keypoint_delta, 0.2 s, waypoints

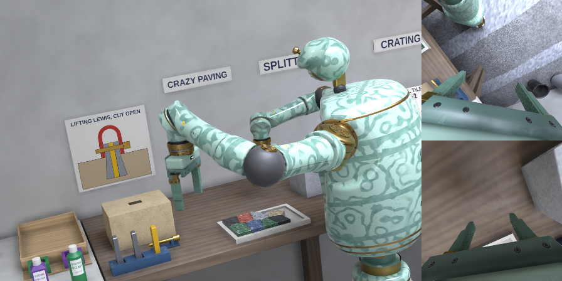R 119 709 2113, 0 100 0, 100 0 6, 76. L -125 500 1407, 0 100 0, -36 0 -93, 110. Base. Camera 1608, -3 25 97, 99 14 0

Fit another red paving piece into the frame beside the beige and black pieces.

R497500560501502513501500491 L500500500 B500500500
